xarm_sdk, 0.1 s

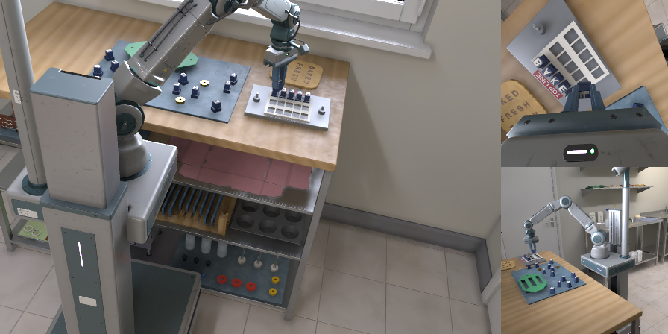R 493 -363 100, -6 -7 -100, -84 54 2, 20. Base. Camera -948 -418 971, 76 5 -65, 17 -98 11
arm.set_servo_cartesian([493.0, -363.4, 100.2, 179.1, -5.4, -122.4])
arm.set_gripper_position(153)
base.move(0.0, 0.0, 0.0)

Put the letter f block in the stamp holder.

arm.set_servo_cartesian([495.3, -395.1, 97.1, 178.4, -5.5, -112.3])
arm.set_gripper_position(0)
